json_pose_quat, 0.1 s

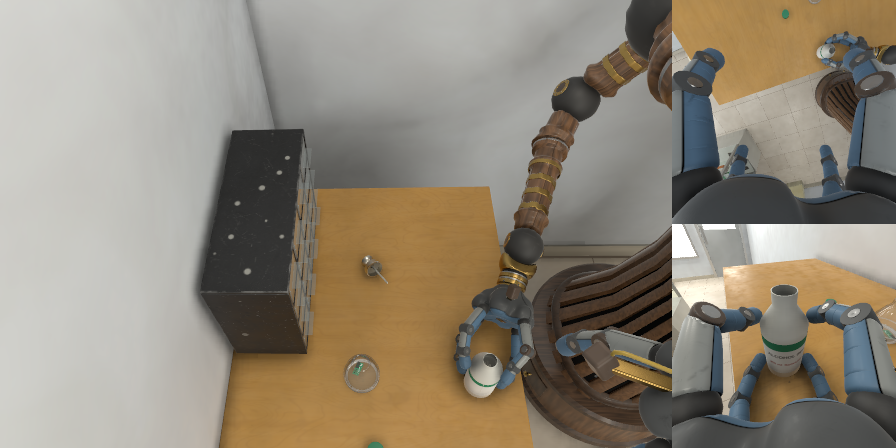R 610 355 65, 37 90 -22, 60 -41 -69, 90, tips 0 -54 179, 55 0 179, 0 55 179, -55 0 179. L 571 596 552, 13 -5 -99, 44 -89 10, 195, tips 0 110 179, 110 0 179, 0 -110 179, -110 0 179. Camera 828 716 1114, 7 -57 -82, -100 -3 -7
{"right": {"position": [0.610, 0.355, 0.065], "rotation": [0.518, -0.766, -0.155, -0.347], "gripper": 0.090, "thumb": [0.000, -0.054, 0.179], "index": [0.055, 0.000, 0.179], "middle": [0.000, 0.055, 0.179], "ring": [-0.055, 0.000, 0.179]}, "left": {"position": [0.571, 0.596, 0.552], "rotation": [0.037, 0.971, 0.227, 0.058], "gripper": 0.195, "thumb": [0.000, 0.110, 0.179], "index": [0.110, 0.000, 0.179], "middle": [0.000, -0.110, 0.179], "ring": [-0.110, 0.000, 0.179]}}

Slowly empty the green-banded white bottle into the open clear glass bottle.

{"right": {"position": [0.609, 0.355, 0.065], "gripper": 0.073, "thumb": [0.000, -0.051, 0.179], "index": [0.052, 0.000, 0.179], "middle": [0.000, 0.052, 0.179], "ring": [-0.052, 0.000, 0.179]}, "left": {"position": [0.571, 0.595, 0.552], "rotation": [0.036, 0.971, 0.227, 0.059]}}
